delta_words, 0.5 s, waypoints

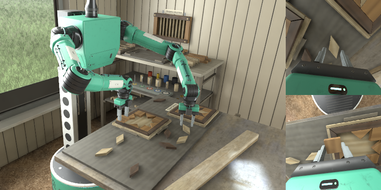R -79 703 1329, 0 100 0, 55 0 84, 53. L 292 731 1326, 0 100 0, 99 0 -13, 50. Base. Camera 1511, 2 39 92, 100 -5 0

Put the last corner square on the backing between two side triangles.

R right 25 down 19 away 39 tipaway 0 close 6 L right 0 tipaway 0 B500500500
